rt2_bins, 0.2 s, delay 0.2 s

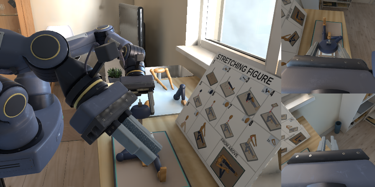R 393 -568 229, 65 -45 -61, -58 -82 -1, 17. L 448 -201 117, -4 -78 -63, -100 6 0, 65. Base. Camera 317 -891 462, 18 91 -38, 98 -20 -2

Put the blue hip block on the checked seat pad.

0 128 128 128 128 128 128 216 128 128 109 128 128 128 125 128 128 128
